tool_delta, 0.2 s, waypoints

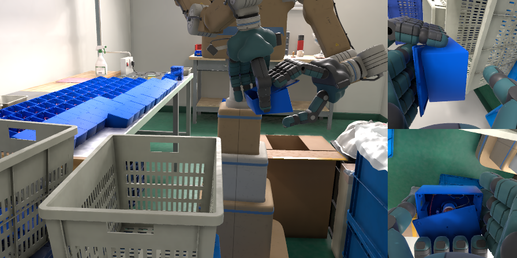R 174 178 995, 19 98 9, -10 -7 99, 93, tips 0 -66 180, 43 53 183, 14 53 183, -14 53 183, -43 53 183. L 247 188 1002, -92 39 -10, 38 92 9, 104, tips 0 67 180, 43 -63 184, 14 -63 184, -14 -63 184, -43 -63 184. Camera 1204, 0 27 96, 100 -1 0

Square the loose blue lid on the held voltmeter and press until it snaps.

R500500500500500500486t500535497i500483498m500482498r500482498l500482498 L504500497500481499501t500500500i500500500m500500500r500499500l500499500
